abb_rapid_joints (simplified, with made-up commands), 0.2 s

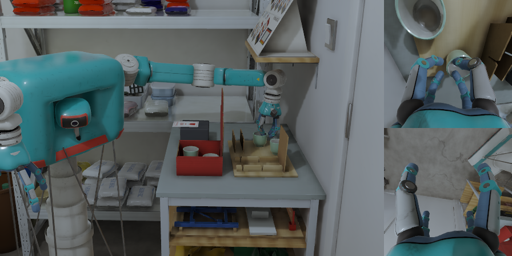R joints 50 87 -29 108 -83 103 125, 408 -436 173, 0 0 -100, 0 100 0, 126, tips 0 -73 123, 72 0 123, 0 72 123, -72 0 123. L joints 56 68 -39 55 -100 98 -106, 507 569 58, -7 -6 -100, -20 -98 7, 28, tips 0 21 123, 20 0 123, 0 -21 123, -20 0 123. Torso joints 352. Base. Camera 1211 -907 608, -55 77 -31, 81 58 0
T_ROB_R: MoveAbsJ [50.3,86.8,-29.3,107.9,-82.7,103.1,124.8], v10, fine, tool0;
T_ROB_R: g_MoveTo 126.1;
T_ROB_R: Set_thumb [0.0,-72.6,123.2];
T_ROB_R: Set_index [72.4,0.0,123.3];
T_ROB_R: Set_middle [0.0,72.4,123.3];
T_ROB_R: Set_ring [-72.4,0.0,123.3];
T_ROB_L: MoveAbsJ [56.1,67.8,-39.1,54.8,-100.1,98.3,-106.4], v10, fine, tool0;
T_ROB_L: g_MoveTo 27.8;
T_ROB_L: Set_thumb [0.0,20.5,123.4];
T_ROB_L: Set_index [20.5,0.0,123.1];
T_ROB_L: Set_middle [0.0,-20.6,122.9];
T_ROB_L: Set_ring [-19.9,0.0,123.2];
Set_torso [352.0];
Set_base [0.0,0.0,0.0];

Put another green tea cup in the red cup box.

T_ROB_L: g_MoveTo 19.7;
T_ROB_L: Set_thumb [0.0,15.0,123.4];
T_ROB_L: Set_index [16.0,0.0,123.1];
T_ROB_L: Set_middle [0.0,-16.6,122.9];
T_ROB_L: Set_ring [-15.4,0.0,123.2];
